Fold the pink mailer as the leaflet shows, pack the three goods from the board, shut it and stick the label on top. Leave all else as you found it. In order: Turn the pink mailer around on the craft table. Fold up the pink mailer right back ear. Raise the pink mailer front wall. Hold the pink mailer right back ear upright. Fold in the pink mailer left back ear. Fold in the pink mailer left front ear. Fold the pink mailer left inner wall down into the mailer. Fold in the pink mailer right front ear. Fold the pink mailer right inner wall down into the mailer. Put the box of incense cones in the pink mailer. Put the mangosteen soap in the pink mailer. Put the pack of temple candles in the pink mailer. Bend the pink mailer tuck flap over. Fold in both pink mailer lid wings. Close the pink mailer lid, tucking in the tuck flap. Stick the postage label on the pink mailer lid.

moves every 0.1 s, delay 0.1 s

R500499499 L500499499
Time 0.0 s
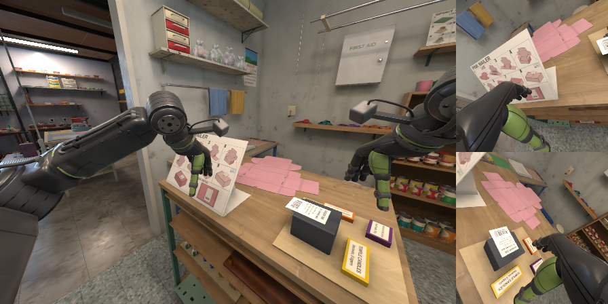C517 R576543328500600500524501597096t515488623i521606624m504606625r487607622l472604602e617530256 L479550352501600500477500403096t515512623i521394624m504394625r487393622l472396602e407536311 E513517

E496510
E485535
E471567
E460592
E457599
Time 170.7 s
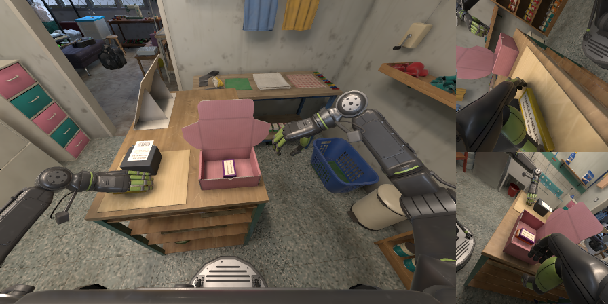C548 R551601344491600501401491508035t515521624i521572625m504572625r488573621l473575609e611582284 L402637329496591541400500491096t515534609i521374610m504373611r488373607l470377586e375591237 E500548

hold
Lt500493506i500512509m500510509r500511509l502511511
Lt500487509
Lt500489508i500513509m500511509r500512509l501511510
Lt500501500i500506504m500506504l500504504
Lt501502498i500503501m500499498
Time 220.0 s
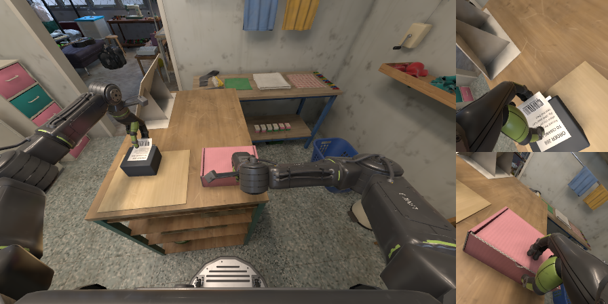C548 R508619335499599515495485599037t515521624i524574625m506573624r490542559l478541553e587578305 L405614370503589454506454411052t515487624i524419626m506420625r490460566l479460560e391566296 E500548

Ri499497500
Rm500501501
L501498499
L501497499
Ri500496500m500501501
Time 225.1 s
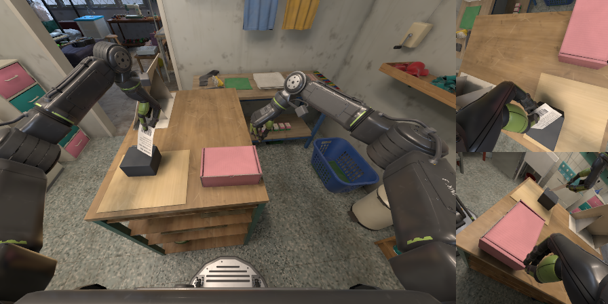C548 R532604366510599501401510494000t515541624i524550625m506550625r490541560l479540555e591558307 L427588363470587460451450429000t516461624i523449625m507451625r490458556l478458551e396556302 E500548

L532495492498527502500
L532496492498527502500e517494511
L532496492499527502500e515490509
L532496491499527502500e515489509
L532497491499527502500
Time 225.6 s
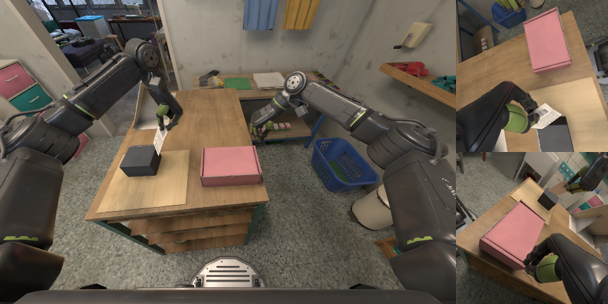C548 R532604366510599501401510494000t515541624i524550625m506550625r490541560l479540555e591558307 L444586360450584479424446464000t516461624i523449625m507451625r490458556l478459551e404554307 E500548

Re498501501 L531499491499528502500e518492509
L531497492500527502500e516489507
L530498492500527502500
L529500491500527502500
L529501491500527502500
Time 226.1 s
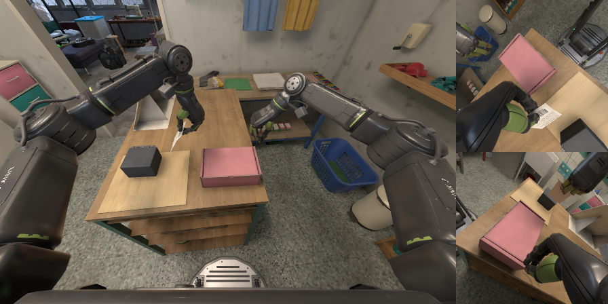C548 R532605366510599501401510494000t515541624i524550625m506550625r490541560l479540555e591558307 L460586357443582507419442507000t516461624i523449625m507451625r490458556l478459551e413550312 E500548

L529500491500527502500e519491506
L529500491501527502500e518486505
L529500491501527502500
L529500492501527502500
L528503492501527502500
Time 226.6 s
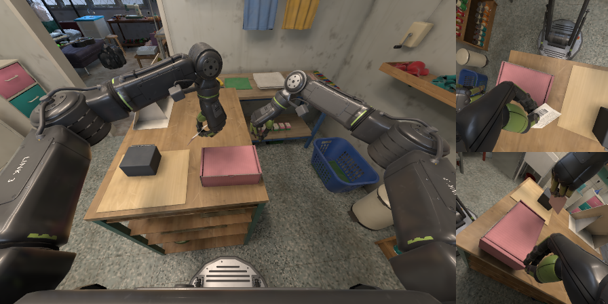C548 R532604366510599501401510494000t515541624i524550625m506550625r490541560l479540555e591557307 L477585354451579537436439546000t516461624i523449625m507451625r490458556l478459551e423545315 E500548

L527502492502527501500
L527502492502527501500
L527503492502527501500
L526504492502527501500
L524504493502526501500
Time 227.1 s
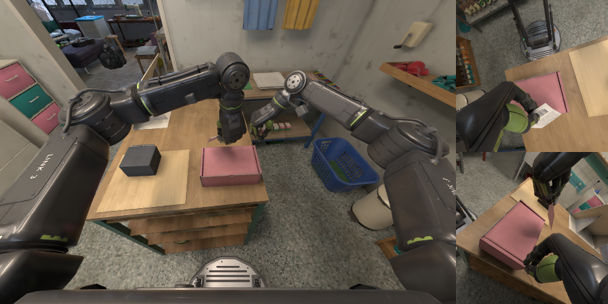C548 R532604366510599501401510494000t515541624i524550625m506550625r490541560l479540555e591558307 L492587352472576558465435567000t516461624i523449625m507451625r490458556l478459551e433546317 E500548

L522506493503522501500
L516507495503516501500
L507504497501508501500
L500500498
hold
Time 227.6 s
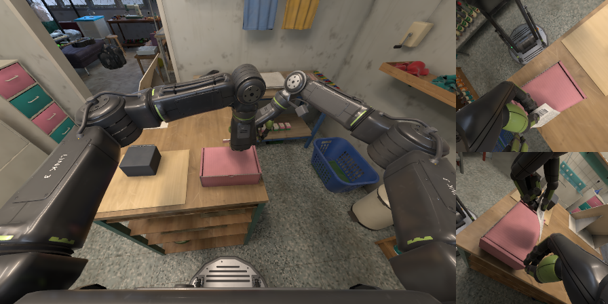C548 R532604366510600501401510494000t515541624i524550625m506550625r490541560l479540555e590558307 L503590350492573567491432573000t516461624i523449625m507451625r490458556l478459551e438547317 E500548

hold
hold
hold
L498499499
L497499499
Le499498500
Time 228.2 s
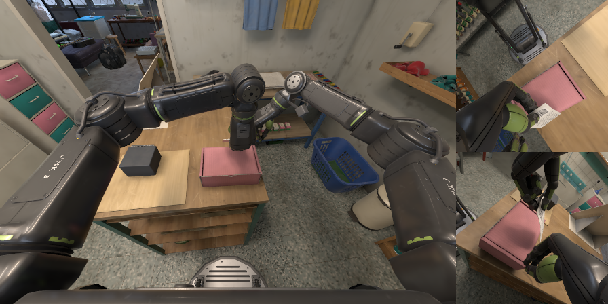C548 R532604366510600501401510494000t515541624i524550625m506550625r490541560l479540555e590558307 L503590349492573567491432573000t516461624i523449625m507451625r490458556l478459551e438547317 E500548

hold
Lt502487496i499505498m498508496r500499500
L499500499
L502505497502503500500
L505512494504507500500
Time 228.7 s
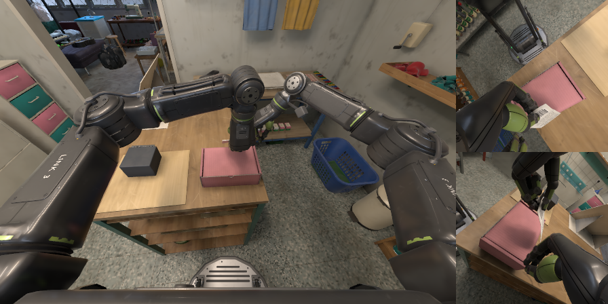C548 R532605366510600501401510494000t515541624i524550625m506550625r490541560l479540555e590558307 L503591350492573568491432573000t516461624i523449625m506451625r490457556l478459551e438548317 E500548

L505517493505506500500
L502519494506503500500
L500520494505501500500
L499520493504500500500
L499517492
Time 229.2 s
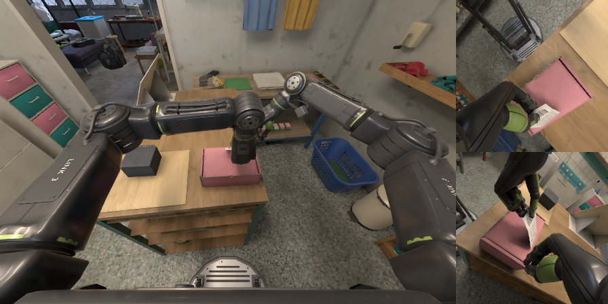C548 R532605366510600501401510494000t515541624i524550625m506550625r490541560l479540555e590558307 L505601347497567575497425566000t516461624i524449625m506451625r490457556l478459551e437552317 E500548

L499516492m499506497
L499515492
L499515491498500500500
L499514491
L500514491498500500500
